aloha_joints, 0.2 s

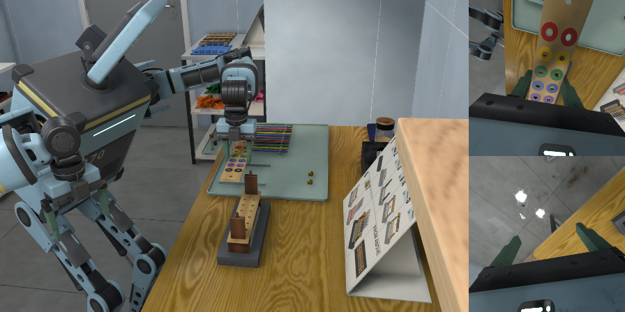R joints 141 74 -86 129 -73 103 -108, 379 -329 233, 0 0 -100, 25 97 0, 110. L joints 137 41 -96 109 101 -90 -3, 485 178 182, -1 1 -100, 94 34 0, 55. Torso joints 319. Base. Camera 1135 -871 804, -48 76 -45, 86 51 -5
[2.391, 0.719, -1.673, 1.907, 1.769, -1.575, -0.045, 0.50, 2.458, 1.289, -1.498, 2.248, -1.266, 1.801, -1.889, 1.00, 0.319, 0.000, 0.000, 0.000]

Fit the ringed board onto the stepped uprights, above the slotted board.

[2.400, 0.560, -1.675, 1.730, 1.790, -1.574, -0.065, 0.41, 2.454, 1.291, -1.501, 2.249, -1.269, 1.797, -1.891, 1.00, 0.321, 0.000, 0.000, 0.000]
